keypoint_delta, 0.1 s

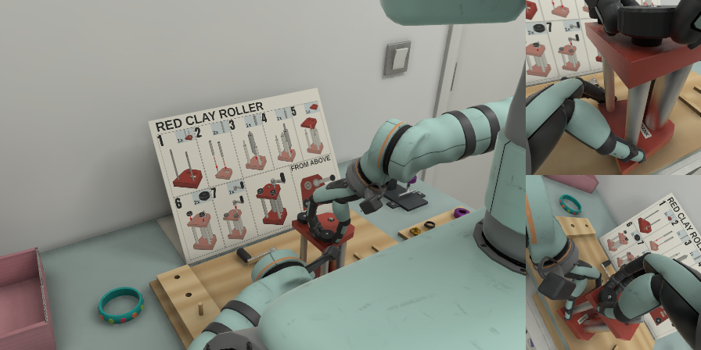R 105 456 631, 0 100 -1, -80 1 60, 18, tips 12 23 104, 18 54 105, 3 54 105. L 88 578 664, 59 74 34, 52 -2 -86, 76, tips 15 5 104, 20 -81 107, 6 -84 107. Base. Camera 614, 0 48 88, 100 0 0

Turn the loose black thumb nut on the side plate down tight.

R499499501485501506515501496t503521493i499489496m500492497 L500503499490503516504499490t492454495i499518502m499517499 B500500500
